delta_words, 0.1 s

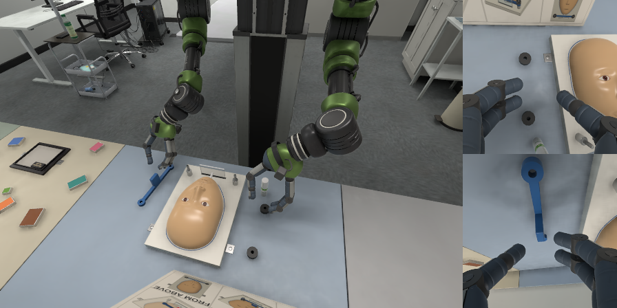R -274 543 491, -27 77 -57, 91 1 -42, 33, tips 0 -26 146, 12 25 147, -12 25 147. L 57 483 300, -38 85 -35, -86 -19 47, 39, tips 0 29 145, 12 -28 146, -12 -28 146. Base. Camera 1425, -3 72 69, 100 5 0

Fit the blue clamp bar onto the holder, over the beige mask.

R left 7 down 8 near 18 tipaway 13 tipright 7 open 1t500500500i500501500m500501500 L near 1 open 1t500501500i500500500m500501499 B500500500
